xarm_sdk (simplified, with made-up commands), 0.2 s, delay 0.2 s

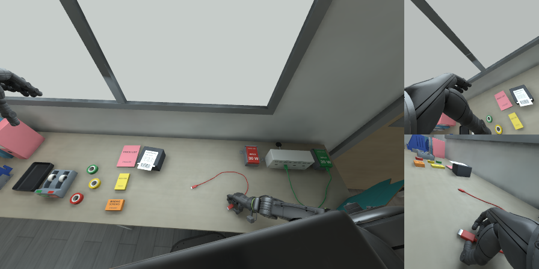R 268 -194 8, -14 40 -91, 94 33 0, 16, tips 14 20 90, 14 59 92, 5 36 62, -8 33 55, -18 33 50. L 467 326 588, 0 0 -100, -100 0 0, 81, tips 13 10 103, 18 -89 104, 3 -90 105, -11 -90 102, -24 -88 86. Base. Head -12 52. Camera 126 -15 819, 60 -13 -79, -21 -98 0
right.set_servo_cartesian([268.2, -194.0, 8.0, -179.9, -24.9, 109.1])
right.set_gripper_position(165)
right.move_thumb(14.2, 19.7, 90.4)
right.move_index(14.1, 59.4, 91.7)
right.move_middle(5.5, 36.4, 62.3)
right.move_ring(-8.4, 33.4, 55.1)
right.move_little(-18.2, 32.8, 49.9)
left.set_servo_cartesian([466.5, 325.6, 587.5, 179.9, -0.1, -90.0])
left.set_gripper_position(850)
left.move_thumb(12.7, 10.4, 103.3)
left.move_index(17.7, -89.1, 104.2)
left.move_middle(3.4, -89.5, 105.2)
left.move_ring(-10.5, -90.1, 102.1)
left.move_little(-23.7, -87.9, 85.7)
base.move(0.0, 0.0, 0.0)
head.move(-11.9, 52.0)

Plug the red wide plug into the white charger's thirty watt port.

right.set_servo_cartesian([267.1, -191.9, -0.9, -179.8, -24.7, 108.9])
right.set_gripper_position(163)
right.move_thumb(14.3, 19.5, 90.4)
right.move_middle(5.5, 36.4, 62.4)
right.move_ring(-8.4, 33.4, 55.2)
right.move_little(-17.7, 32.9, 49.7)
left.set_servo_cartesian([466.4, 325.6, 587.6, 179.9, -0.1, -90.0])
head.move(-12.0, 52.1)
